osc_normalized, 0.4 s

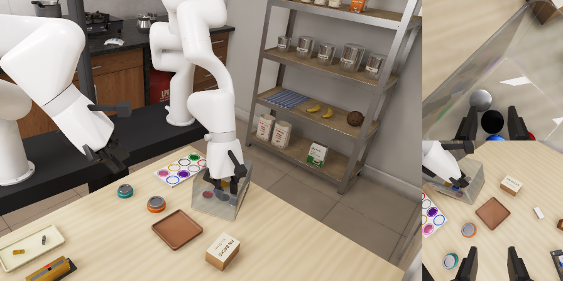R 490 -175 985, 38 45 -81, 77 -64 0, 37. L 571 115 801, 33 -9 -94, -29 -96 -1, 38. Camera 1045 -420 1399, -61 59 -52, 66 75 7

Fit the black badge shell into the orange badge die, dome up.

[0.000, 0.000, 0.000, 0.000, 0.000, 0.000, 0.16, 0.000, 0.005, -0.045, 0.000, 0.000, 0.000, 0.15]
